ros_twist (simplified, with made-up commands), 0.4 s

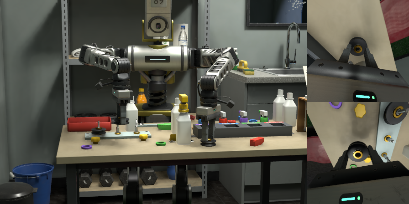R 584 -137 95, 0 0 -100, -96 -28 0, 59. L 600 198 33, 0 0 -100, 83 -56 0, 40. Base. Camera 2453 14 464, -99 -1 -16, -1 100 0

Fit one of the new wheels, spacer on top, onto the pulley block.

right_twist: {linear: {x: -0.178, y: -0.040, z: 0.059}, angular: {x: 0.00, y: -0.01, z: 0.06}}
right_gripper: {position: 0.049}
left_twist: {linear: {x: 0.000, y: 0.000, z: 0.000}, angular: {x: 0.00, y: 0.00, z: 0.00}}
left_gripper: {position: 0.040}
cmd_vel: {linear: {x: 0.000, y: 0.000}, angular: {z: 0.000}}
